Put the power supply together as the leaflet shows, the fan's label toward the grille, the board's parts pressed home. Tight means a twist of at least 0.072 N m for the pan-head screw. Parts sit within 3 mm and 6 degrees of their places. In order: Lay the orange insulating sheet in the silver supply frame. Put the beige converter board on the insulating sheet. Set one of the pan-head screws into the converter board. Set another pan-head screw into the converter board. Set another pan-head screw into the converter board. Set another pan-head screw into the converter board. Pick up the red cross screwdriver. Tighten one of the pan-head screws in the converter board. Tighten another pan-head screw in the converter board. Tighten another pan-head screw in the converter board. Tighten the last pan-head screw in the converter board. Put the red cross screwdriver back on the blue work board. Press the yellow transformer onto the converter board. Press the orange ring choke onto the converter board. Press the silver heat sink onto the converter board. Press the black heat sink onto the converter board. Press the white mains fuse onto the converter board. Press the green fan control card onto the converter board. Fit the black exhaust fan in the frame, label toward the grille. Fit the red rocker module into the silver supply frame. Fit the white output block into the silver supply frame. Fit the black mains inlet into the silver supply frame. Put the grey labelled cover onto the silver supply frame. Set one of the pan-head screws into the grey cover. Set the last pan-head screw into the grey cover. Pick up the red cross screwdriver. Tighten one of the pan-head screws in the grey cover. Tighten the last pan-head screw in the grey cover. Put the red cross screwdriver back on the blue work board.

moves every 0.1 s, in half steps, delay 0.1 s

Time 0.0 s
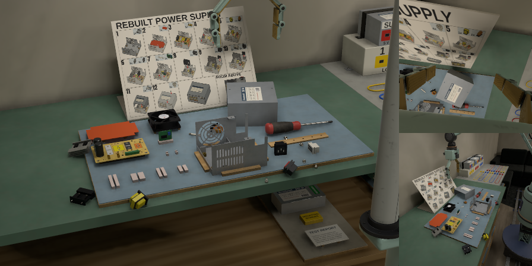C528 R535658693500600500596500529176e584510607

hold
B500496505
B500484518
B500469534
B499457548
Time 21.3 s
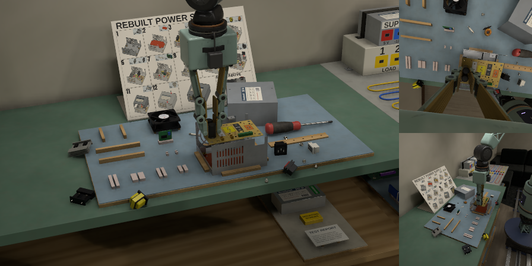C528 R506678592500600500596500529020e579506564

R502542492
R501538497
R500530500
R500522500
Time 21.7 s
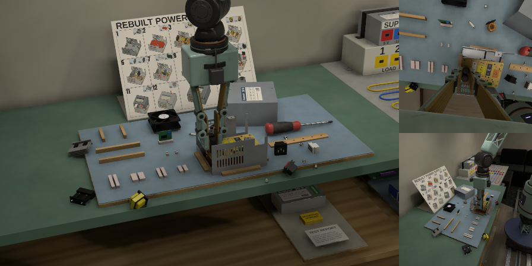C528 R506687591500600500596500529020e574510565

R502514499
R500514500
R500512500
R500508500
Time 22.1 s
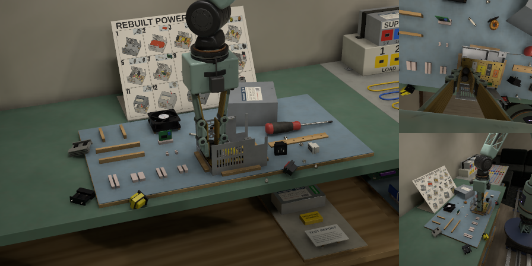C528 R506691591500600500596500529020e572511566

hold
hold
R500500500
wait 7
R500500500500500500512
hold
hold
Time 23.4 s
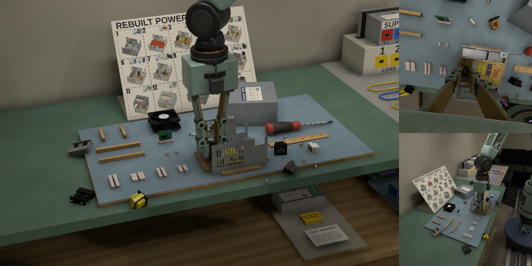C528 R506691591500600500596500529025e572511566

hold
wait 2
R500494500
R500484500
R502466499
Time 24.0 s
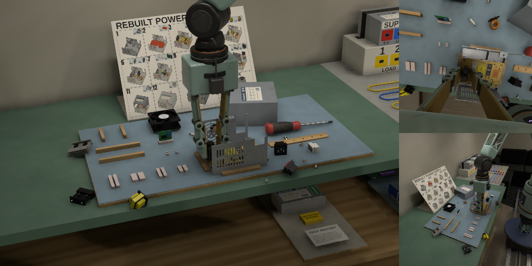C528 R506690591500600500596500529032e573510565

R505454502498500501468
R525466507
R547488514
R556510517
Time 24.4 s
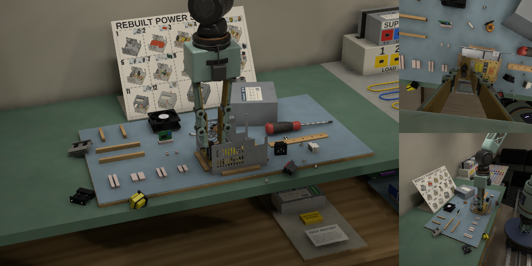C528 R510683592499600499596501529022e580505565

R552520514501500497500
R535538510
R522548506
R508544502
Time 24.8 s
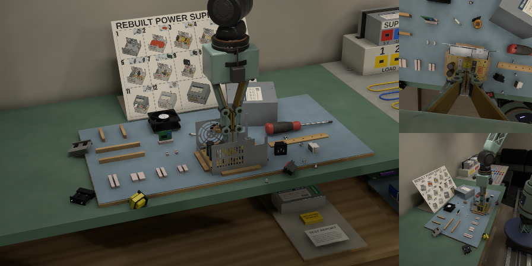C528 R519688594499600499596501529000e579507569

R503532501
R500522500
R500518500
R500520500
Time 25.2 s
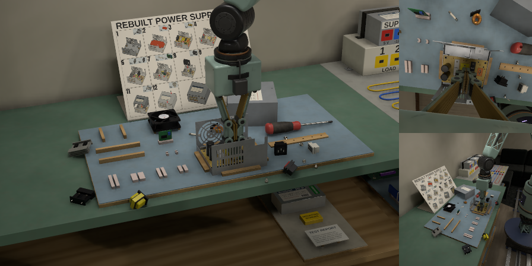C528 R520694595500600500596500529000e577509570

R500518500
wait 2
R500512500
R500508500
R500500500
R500486500
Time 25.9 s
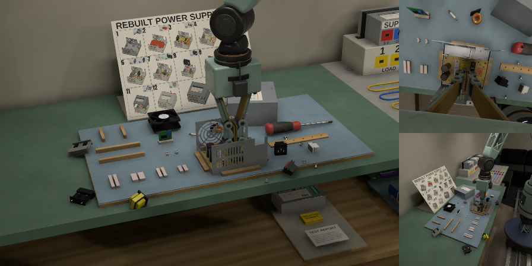C528 R520695595500600500596500529000e576509570

R500452500
R498418501
R500404500
R500408500
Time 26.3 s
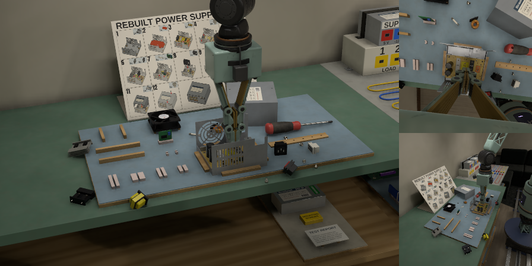C528 R520680595500600500596500529000e586501566

R500430500
R498458501
R500482500
R502494499
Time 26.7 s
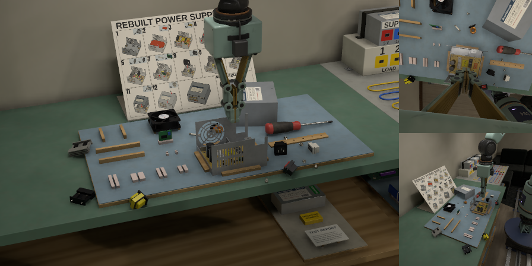C528 R520669595500600500596500529000e593497563

hold
hold
hold
B499494502
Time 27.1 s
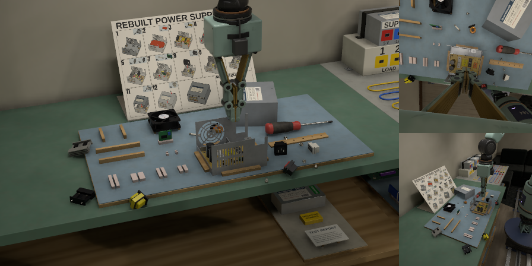C528 R520669595500600500596500529000e593497563

B495484505
B491472508
B488462511
B485453514
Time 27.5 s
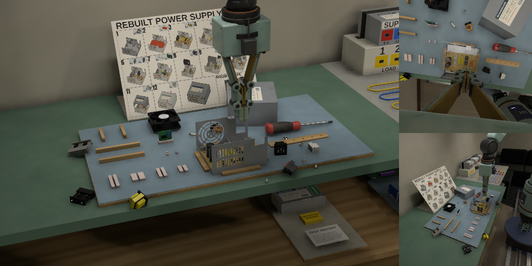C528 R529669595501600500595499531000e602497564

B482446516
B480442518
B478440519
B477440519
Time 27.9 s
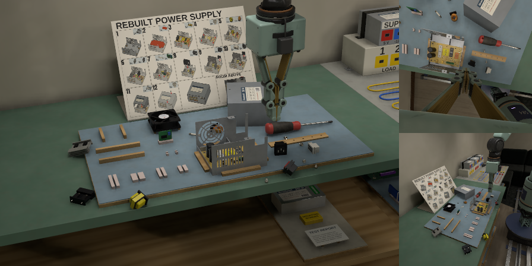C528 R551669594500600500593500536000e626497567

B477442518
B478446517
B480452515
B482460513
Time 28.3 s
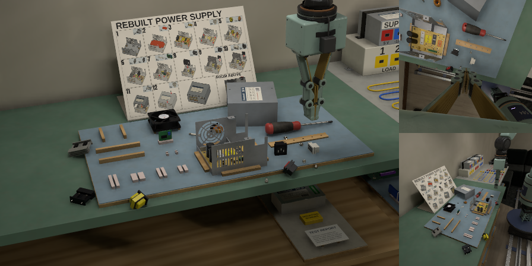C528 R573669593500600500591500541000e649497571

B485469510
B490479507
B495489503
hold
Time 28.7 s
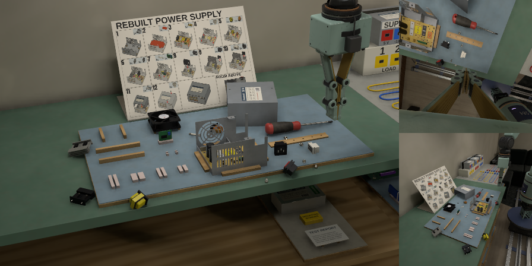C528 R583669593500600500590500543000e660497572

hold
hold
hold
R497502499
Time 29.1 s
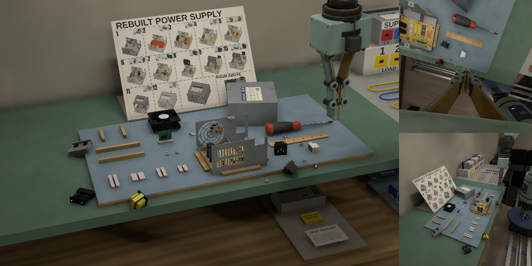C528 R583669593500600500590500543000e659497572

R490512494500504500500
R477526488500512500515
R456546479500522500500
R440562472500530500516
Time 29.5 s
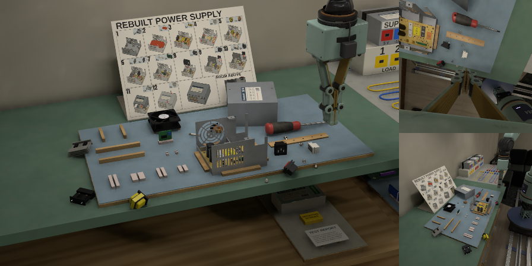C528 R577674590500600500594500534005e652501572

R437572469500536500500
R443572473501538502500
R462556482500526504500
R482538492500514504500
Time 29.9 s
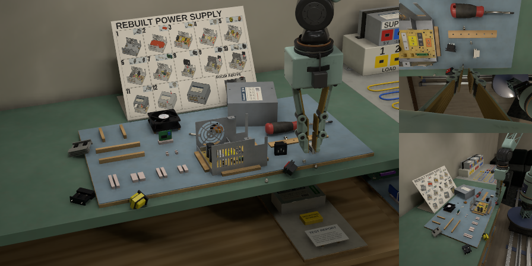C528 R566690584502600500599498510016e636512570

R495516498
hold
hold
hold
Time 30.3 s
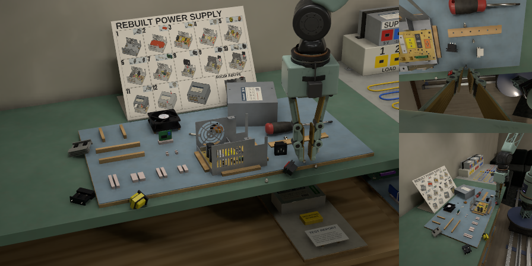C528 R565692584500600500600500508016e635513570

hold
hold
hold
R500508500
R500514500500502500500
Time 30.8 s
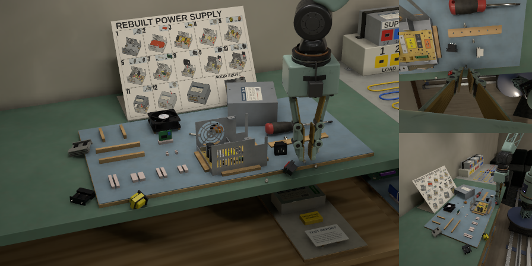C528 R565692584500600500600500508016e635514570

R500522500500504500500
R500524500
R500518500500502500500
R500508500
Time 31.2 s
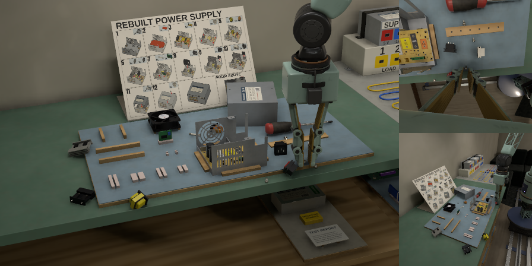C528 R565697584500600500600500506016e632516571

R500502500
R500502500500500500491
hold
hold
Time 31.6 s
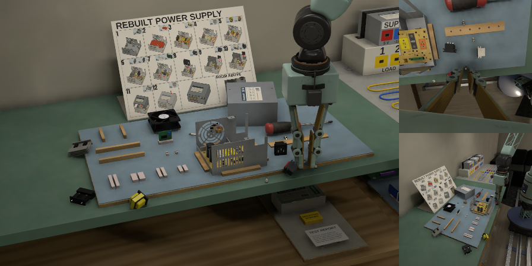C528 R565697584500600500600500505008e632516571

hold
hold
R500500500500500500497
hold
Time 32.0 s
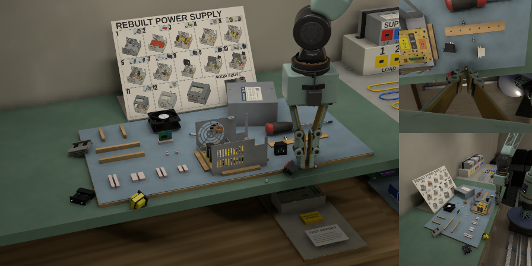C528 R565697584500600500600500505008e632516571

hold
R500496500
R500488500498500501500
R500470504496500500500
R502458512490502499500
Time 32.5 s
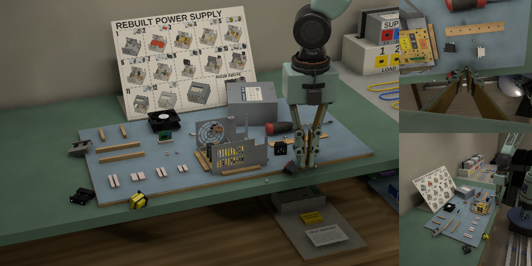C528 R565695584500600499600500506007e634514571

R505464534477508499500
R507476553462512498500
R508484567456514500500
R507488569455514502500
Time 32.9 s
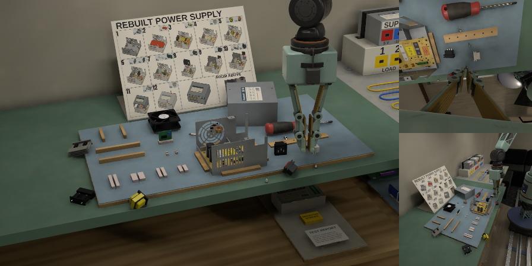C528 R566688593500598481600500499007e638515587

R509490573454514503500
R510494577452514504500
R510502582453514506500
R509510585451514507500
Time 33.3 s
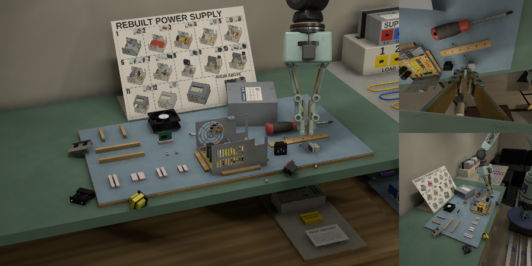C528 R568686608495587450599500489007e639525614

R510522579448516509500
R508532567452516509500
R505532541468510509500
R503526517485506506500
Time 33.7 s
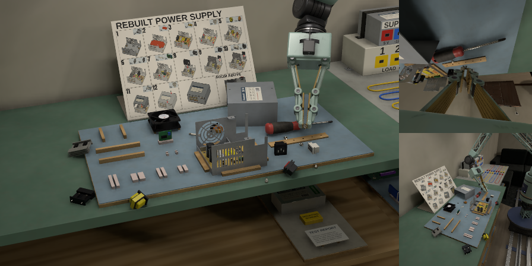C528 R570690624485565425598499479007e639545639

R502516503
hold
hold
hold
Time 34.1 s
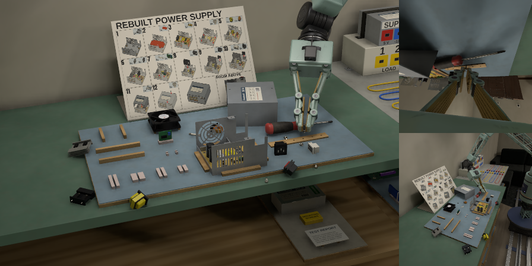C528 R570693625482561423597500477007e639547641

hold
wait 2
R497500499
hold
hold
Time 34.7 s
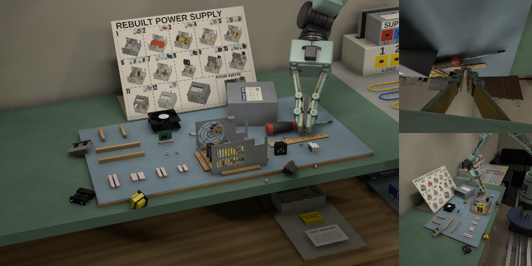C528 R570693625482562423597500477007e638547641

hold
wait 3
R497500486502500499500
R494502473503500498500
R494504473
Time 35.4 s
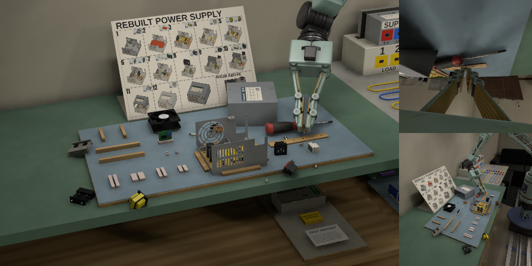C528 R570693623482562424597500477007e638546639

R496504484503500501500
R499504489
R501504493
R500504496
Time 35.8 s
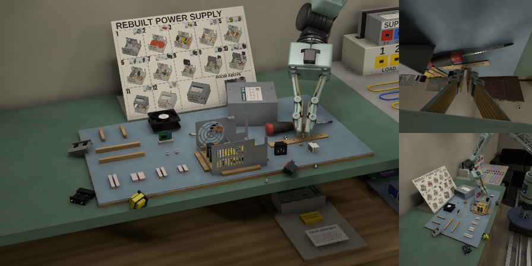C528 R569694619482564425597500477007e637545637

R498502497
R499502498494500501500
R501502502488500502500
R502504503481500504500
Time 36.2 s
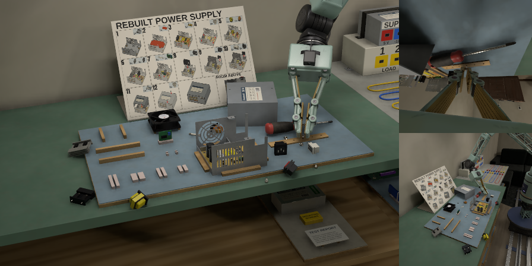C528 R569694619482561423597500477007e636548639

R500504504480500505500
R501506506478500506500
R503504505478500506500
R501504506478500506500
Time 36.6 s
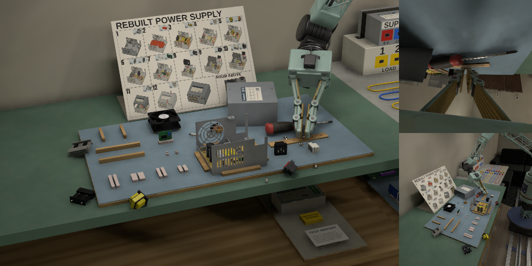C528 R569695620481549415598500478007e635558647

R500504504480500505500
R500504504
hold
hold
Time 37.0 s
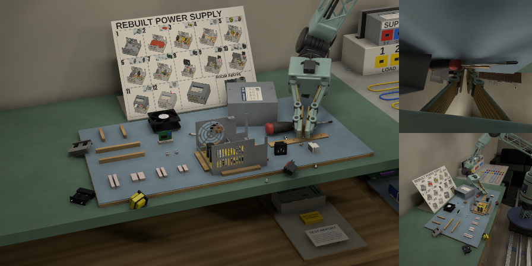C528 R569696621480538410598500478007e634565651

R500500500500500500506
hold
hold
hold
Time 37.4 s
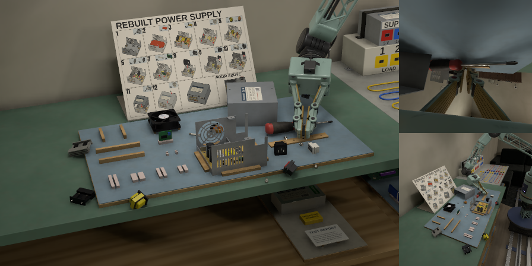C528 R569696621480538410598500478014e634565651

hold
hold
hold
hold
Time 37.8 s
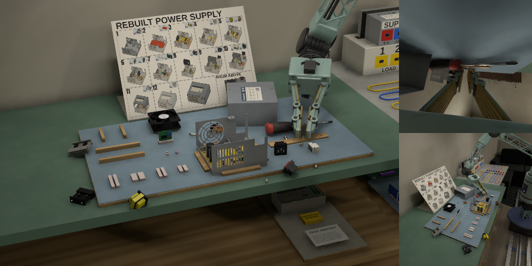C528 R569696621480538410598500478014e634565651

hold
hold
hold
hold
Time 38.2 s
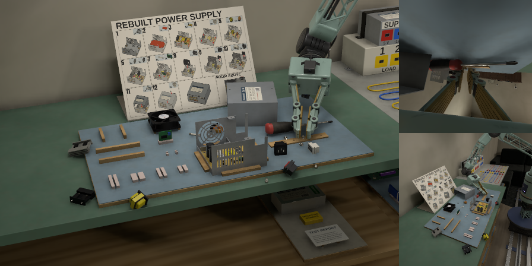C528 R569696621480538410598500478014e634565651

R501500502
R501498506
R503492510
R503486510
R501476506506488499500
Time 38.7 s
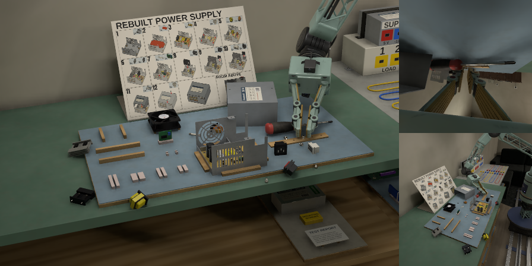C528 R570694622480538410598500478014e635564652

R499470503515474498500
R498476497524460498500
R499488494530452499500
R498494492533448502500
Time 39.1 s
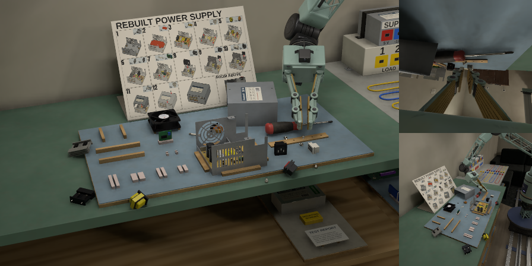C528 R570689623499550413600501499014e629559642

R501494493534446504500
R499496494533446506500
R497498495532444512500
R499496494531444514500
